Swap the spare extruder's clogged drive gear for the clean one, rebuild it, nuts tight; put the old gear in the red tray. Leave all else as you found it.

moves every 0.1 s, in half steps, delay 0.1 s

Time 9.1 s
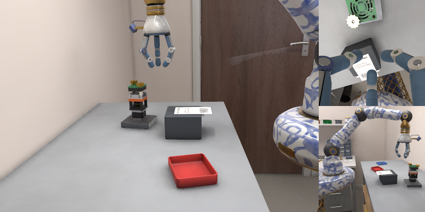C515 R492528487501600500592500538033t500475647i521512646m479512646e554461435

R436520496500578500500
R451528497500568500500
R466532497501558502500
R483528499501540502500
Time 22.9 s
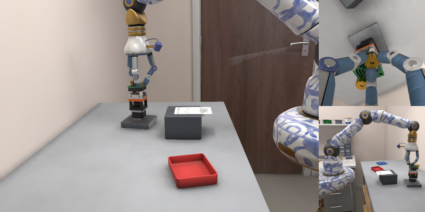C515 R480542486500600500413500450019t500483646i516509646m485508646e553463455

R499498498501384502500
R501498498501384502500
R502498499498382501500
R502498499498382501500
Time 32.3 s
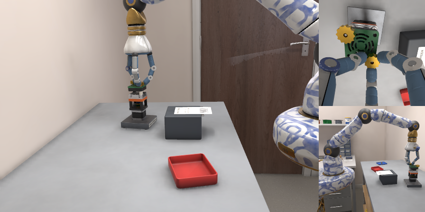C515 R480541485500600500584500446019t500483647i516509647m485508646e557463465

R501498502500474500500t499510495i489490494m510495495
Rt499511495i488490493m511495495
Rt499510495i489490494m510495495
Rt499511495i488489493m511494494
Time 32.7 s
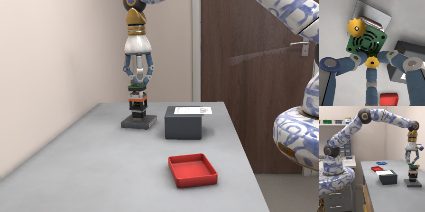C515 R480541485500600500592500460019t500483647i516509647m485508646e557464466

Rt500509496i490491495m509495496
Rt500503499i497497499m503498499
R502500499500502500500t500499500i501500500m500501500
R502500499500506500500t500499500i501500500m499501500
R500500500500514500500t500499500i502501500m499501500
R500500500500534500500t500498500i502501500m498501500
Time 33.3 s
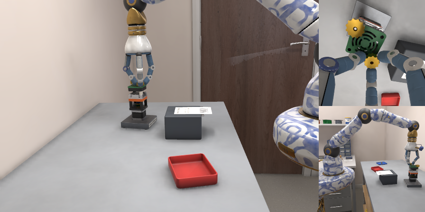C515 R480541485500600500590500456023t500481647i517510647m483509647e557463465

R500500500500556500500t500495499i504503499m496503499e495498483
R500500500500578500500m496503499
R500498500501594498500m497502500
R500498500501608498500t500499500i501501500
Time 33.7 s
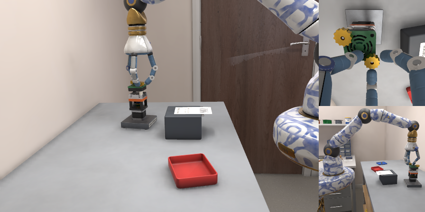C515 R480541486500600500554500416032t500476646i521512646m479512646e556463462

R499500498502616499500
R499500498500618500500
R500500500499618498500
R500500500499618498500
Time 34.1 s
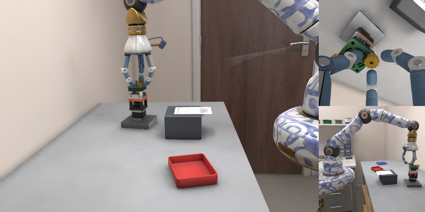C515 R480541485500600500471500404033t500476646i521512646m479512646e554463458

R500500500502618499500
R500500500502618499500
R500500500499620498500
R500500500499620498500
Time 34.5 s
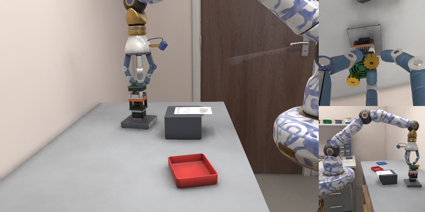C515 R480541485500600500408500462033t500476646i521512646m479512646e553464453

R500500500502618499500
R500500500502618499500
R500500500500618500500
R500500500500618500500
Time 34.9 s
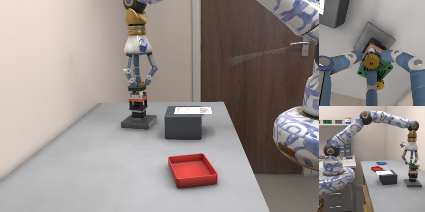C515 R480541485500600500411500547033t500476646i521512646m479512646e551465449

R500498500501618498500e486510475
R500498500501618498500
R500500500502618499500
R502500499500620500500
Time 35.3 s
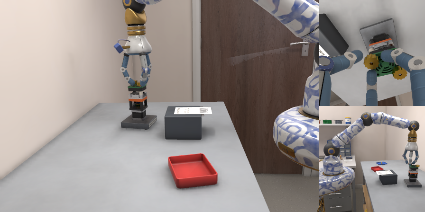C515 R480541485500600500479500598033t500476646i521512646m479512646e549467444

R500500500500620500500
R500500500502618499500
R500500500502618499500
R500500500502618499500e487518477
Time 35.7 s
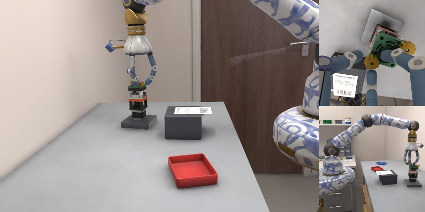C515 R480541485500600500553500585033t500476646i521512646m479512646e547468441

R500500500500618500500
R499500498500618500500
R502500499502618499500
R500500500502608499500
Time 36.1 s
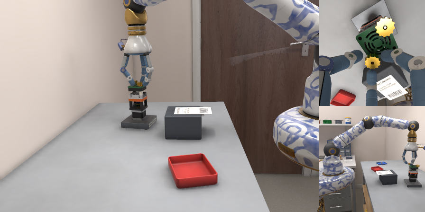C515 R480541485500600500600500502033t500476646i521512646m479512646e544472436

R500500500500594500500
R500500500500572500500
R500500500500550500500
R500500500500526500500
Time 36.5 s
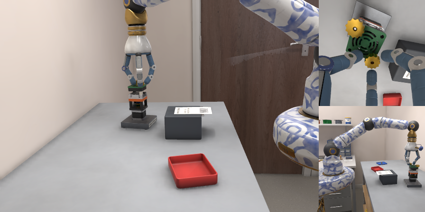C515 R480541485500600500586500449033t500476646i521512646m479512646e543474434

hold
hold
Rt500502500i498499500m502499500
Rt500504500i497498500m504498500
Rt500504500i497498500m504498500
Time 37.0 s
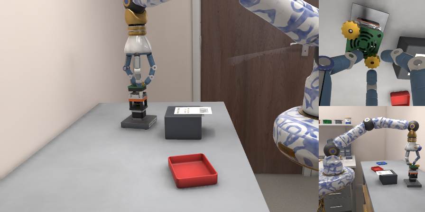C515 R480541485500600500584500446030t500478646i520512646m480511646e543474434

Rt500504500i496498500m504498500
R500500500500498500500t500504500i496498500m504498500
R500500500500496500500t500504500i496498500m504498500
R500498500500488500500t500499500i501500500m504498500
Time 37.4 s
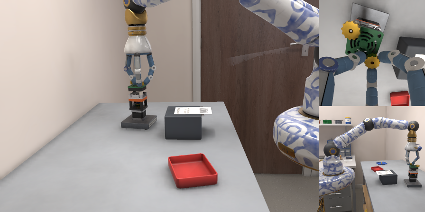C515 R480541485500600500585500447022t500481647i517510647m484509647e543474434

R500500500500476500500t500502499i497498499m503498499
R500500500500458500500t500507497i491494496m508496496
R500500500500440500500t500509497i489493495m510495495e501498504
R500500500500422500500t500507497m510496495
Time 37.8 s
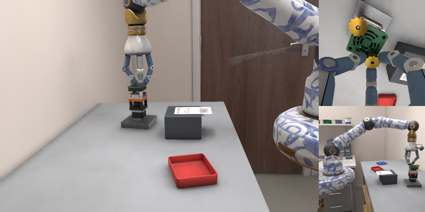C515 R480541485500600500597500475020t500483646i516511647m485508647e544473435

R500498500500406500500t500507497i491492495m511495494
R500498500500394500500t500508497i490491494m512495494
R499500502500386500500t500509496i488490493m513494493
R498498501498382501500m514494493
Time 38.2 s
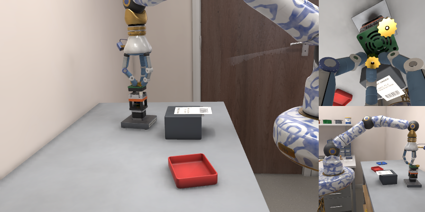C515 R481541485500600501588499548019t500483646i515511646m485508646e546471438

R498498501498382501500m514494492
R498498501498382501500m515494492
R498498501498382501500
R498498501499382502500
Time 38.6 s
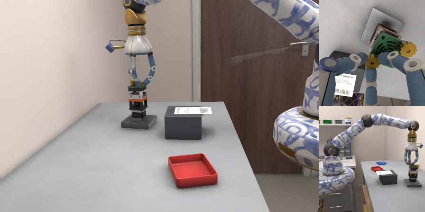C515 R481541485501600500519500598019t500483646i515511646m485508646e548468443

R498498501499382502500
R498498501498382501500
R498498499500382500500t500510495i490489493m515496492e506494515
R498498499499382502500
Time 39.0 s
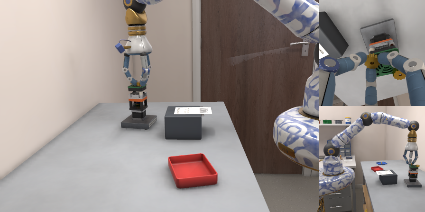C515 R481541486500600500437500578019t500482646i515510646m485507646e550465447

R499498498498382501500
R499498498498382501500
R499498498498382501500
R499498498498382501500
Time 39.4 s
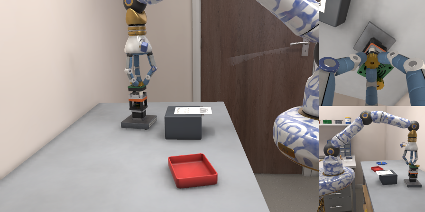C515 R481541486500600500401500513019t500483646i515510646m485508646e551464450

R499498498498382501500
R499498496499382502500
R501498498499382502500i488491493m514496494
R501498498500382500500
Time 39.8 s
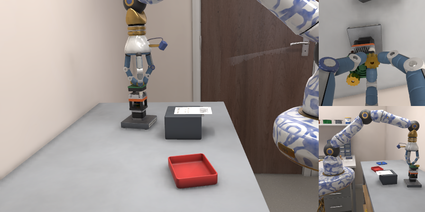C515 R480541486500600500434500425019t500483646i516510646m486508646e554463456

R501498498500382500500
R501498498498382501500
R502498499498382501500e506498515
R502498499498382501500
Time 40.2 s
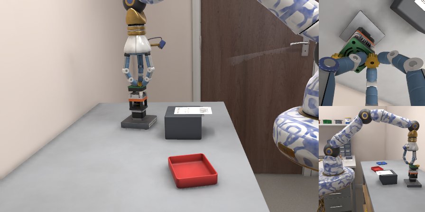C515 R480541486500600500516500401019t500483646i516510646m486508646e555463460

R502498499499384502500
R502496499499392502500
R502496499500406500500
R502494499500428500500
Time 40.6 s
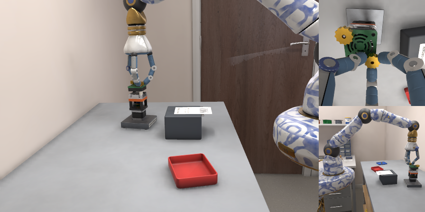C515 R480541485500600500581500442019t500483646i516510646m486508646e556463464

R502492501500450500500
R502496501500474500500
R501500502t499508496i489492494m510496495
Rt499509496i487491493m512495494
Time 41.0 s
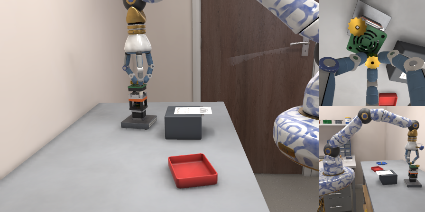C515 R480540485500600500593500462019t500483646i516510646m486509646e557463465

Rt499510496
R500498500
R500488500
R500480500t499509496i489492494m510496495
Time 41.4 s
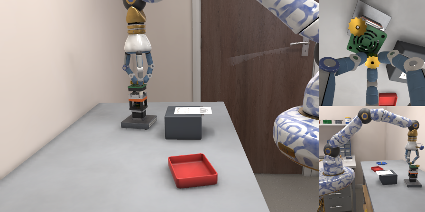C515 R480539485500600500592500462019t500483646i516510646m486508646e557463465

R502474499500502500500t499507497i491494495m508497496
R501476502500506500500
R505480509500520500500
R508482519500538500500i490493495
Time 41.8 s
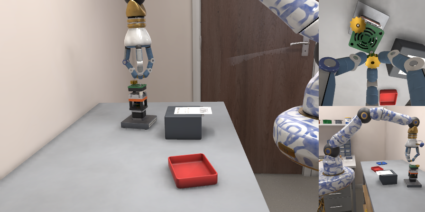C515 R481535486500600500590500456019t500483646i517510646m486509646e558462464

R516486535500556500500
R522492548500570500500
R528496561500580500500t499509496i488493494m510495495
R531498564499584498500t500510495i486492493m511494494
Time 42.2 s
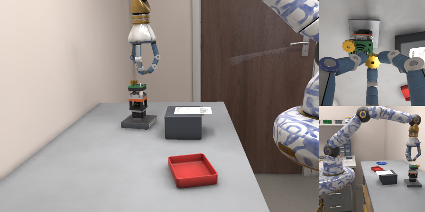C515 R485533496500600500558500418019t500483646i517510646m486509646e560461466

R532500568501586498500
R532500568501586498500m512494494
R532500568502586499500i486491493
R532502568502586499500
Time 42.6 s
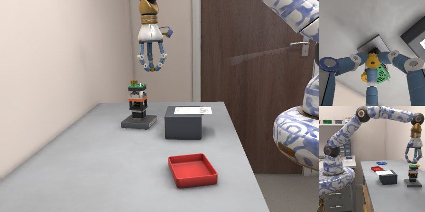C515 R492533510500600500498500400019t500483646i516511646m486508646e561462469

R531508562502588499500
R526518553500592500500
R521532544500594500500
R516544535501594498500
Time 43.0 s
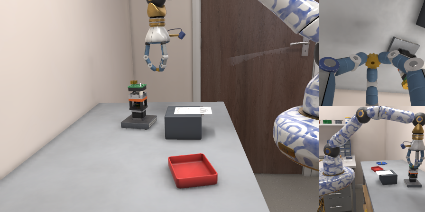C515 R497537522500600500435500424019t500483646i516510646m486508646e560464473

R511554524501594498500
R509560516502592499500e477520494
R505564511502590499500e477520492
R504568507500590500500e476522495
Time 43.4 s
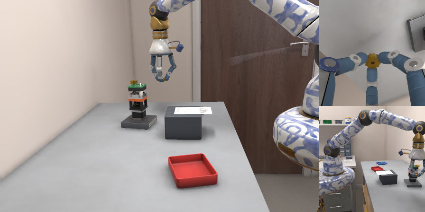C515 R499549526501600500402501482019t500483646i516510646m486508646e556468472

R504568505500586500500
R501568502502576499500
R500570500502556499500
R502572499500534500500
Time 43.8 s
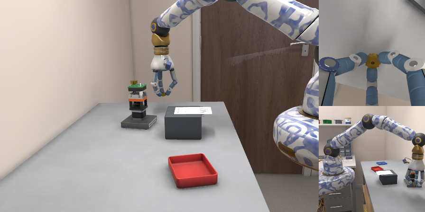C515 R500562527501600500405501532019t500483646i516510646m486508646e552472471

R502564499501516502500
R502554499
R500536500
R500522500t499508497i488492494m510496496
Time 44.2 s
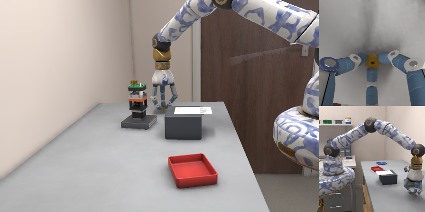C515 R500576527500600500409500543019t500483646i516510646m486508646e548479473

Rt499506497i490493495m508497497
hold
hold
R500500500
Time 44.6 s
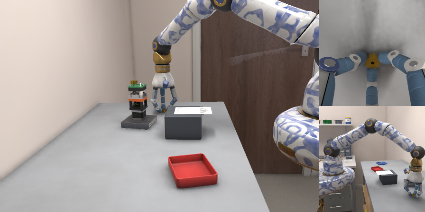C515 R500577527500600500409500542019t500483646i516510646m486509646e548479473

Rt500505498i492495496m506498497
Rt500502499i497498499m502499499
Rt500499500i501500500m499500500
Rt500499500i501500500m499501500
R500496500t500498500i502501500m499501500
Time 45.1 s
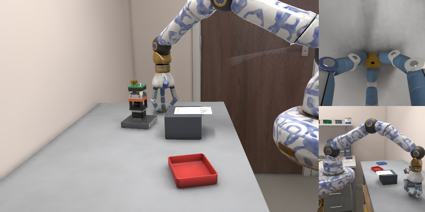C515 R500577527500600500409500542022t500481646i517511647m484509647e548479473

R500488500t500498500i502501500m498502500
R500474500t500496500i503502500m497502500
R500452500500502500500i502501500m496502500
R500432500500506500500t500497500m496502500
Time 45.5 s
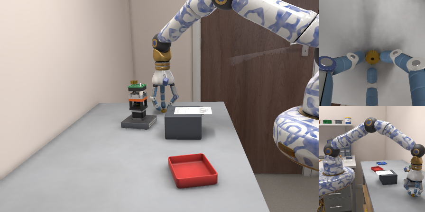C515 R500572527500600500410500543029t500478646i520513647m481511647e549476472

R500428500499522498500i501500500
R498430501499544498500
R498434499500568500500
R497432497500584500500
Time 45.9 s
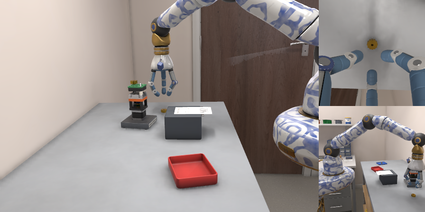C515 R500559527500600500422500562033t500476646i521513647m479512647e551473470

R494434493499592498500
R489436491499596498500
R488442487500598500500
R485446484502600499500
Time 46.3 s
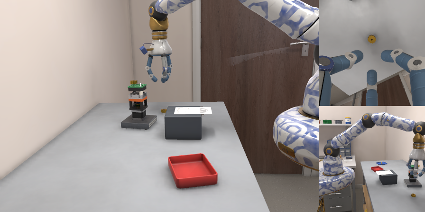C515 R498543525500600500488500599033t500476646i521513647m479513647e551470465

R478454475501600498500
R470466467499600498500e482514474
R463480459500598500500e477518471
R457492452500596500500
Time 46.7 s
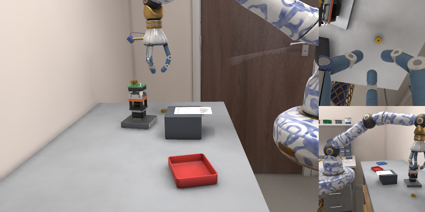C515 R492535518500600500558500581033t500476646i521513647m479513647e547472459

R453498447500594500500
R451500446500594500500
R451500446502592499500
R454500449500590500500
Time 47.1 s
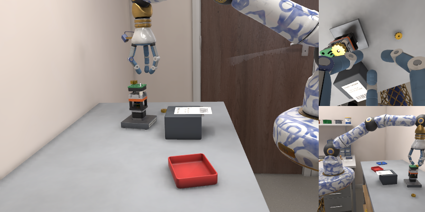C515 R482535507500600500597500525033t500476646i521513647m479513647e543477454

R459502453500580500500
R469502463500566500500
R479504477500546500500
R490506488500528500500
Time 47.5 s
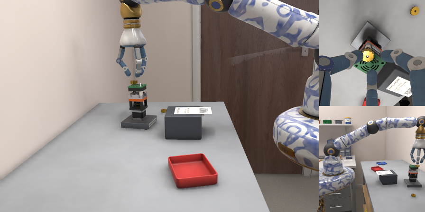C515 R475535499500600500597500477033t500476646i521513647m479513647e540481451

R497504497500514500500
hold
hold
hold
R500500500500506500500
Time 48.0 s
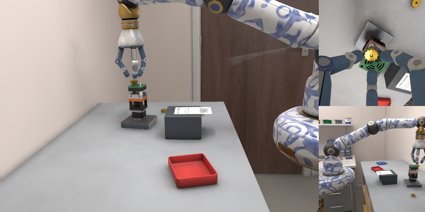C515 R474536498500600500596500471033t500476646i521513647m479513647e540481451

R500502500500514500500
R500506500500520500500
R498510501500524500500
R499516498500522500500
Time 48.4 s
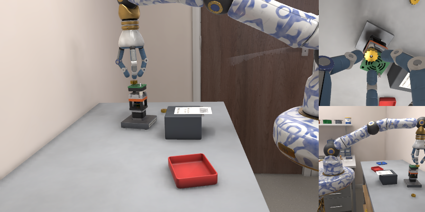C515 R474537498500600500592500460033t500476646i521513647m479513647e539482451

R500522500500518500500
R500520500500514500500
R500514500500512500500
hold
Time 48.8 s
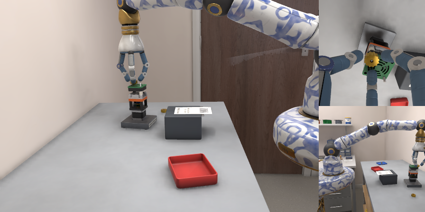C515 R474541498500600500586500449033t500476646i521513647m479513647e539483449

hold
R501500502
hold
Rt500502501i498498500m503498500
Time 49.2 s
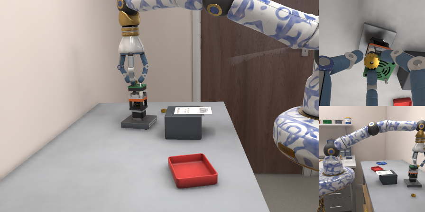C515 R474542498500600500585500447033t500476646i521513647m479513647e539483450

Rt500504501i496497500m504497500
Rt500504500i496497500m505497500
R500500500500498500500t500506500i495497500m505497500
Rt500506500i495497500m505497500
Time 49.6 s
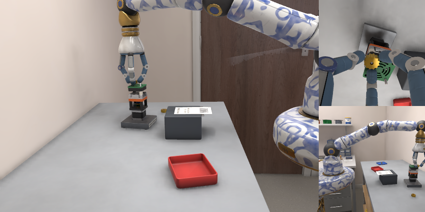C515 R474542498500600500585500448024t500480647i517510647m483510647e539483450

Rt500501500i498499500m501500500
R500500500500498500500t500504498i494497497m506497497
R500500500500490500500t500508496i489494494m511494494
R500500500500480500500t500511494i486492491m515492491
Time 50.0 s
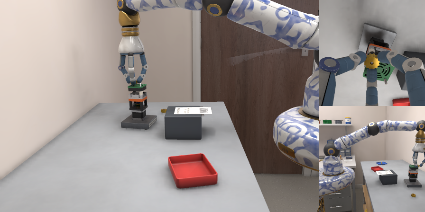C515 R474542498500600500586500449021t500482647i516509647m484509647e539483450

R500500500498468501500i487492492m514492492
R500498500498458501500
R502498499500444500500m514494493
R502498499501432502500e499496496
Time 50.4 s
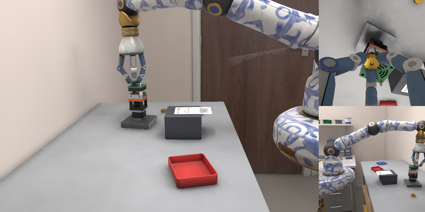C515 R474542498500600500596500474019t500483646i514509646m484508646e539482450

R500498500501418502500
R500498500500406500500
R500498500498396501500
R500498500498390501500
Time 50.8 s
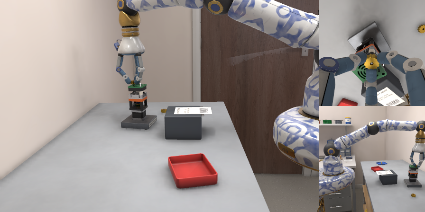C515 R474542498500600500593500536019t500483646i515509646m484508646e540481451

R502498499501386502500
R502498499501384502500
R502496499498384501500
R500496500498384501500
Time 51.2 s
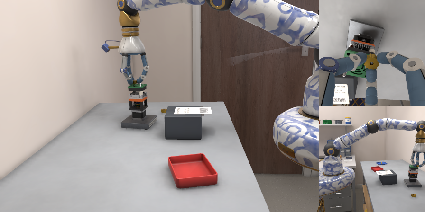C515 R474542498500600500535500594019t500483646i515509646m485508646e542479453

R500498500500386500500
R502498499500386500500
R500498500498384501500
R500496500498384501500i488491494m515494493
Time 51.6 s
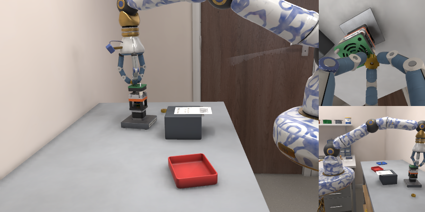C515 R474542498500600500453500588019t500483646i515509646m485508646e543477456

R502496499499386502500e504494507
R502498499499386502500
R500498500500384500500
R500498500500384500500
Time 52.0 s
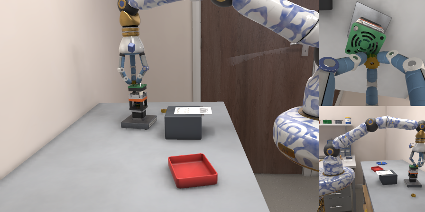C515 R474542498500600500403500523019t500483646i516509646m485509646e544476458

R500498500498386501500
R502498499498386501500i487493493m514494493
R502498499500384500500
R502498499501384502500
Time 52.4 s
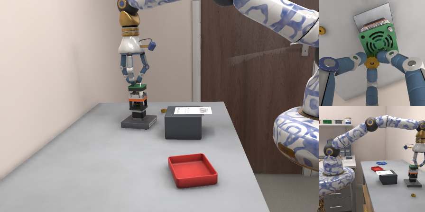C515 R474542498500600500419500441019t500483646i516509647m485509646e546476461

R502498499499384502500
R502496499498386501500
R500496500500386500500
R502498499501384502500
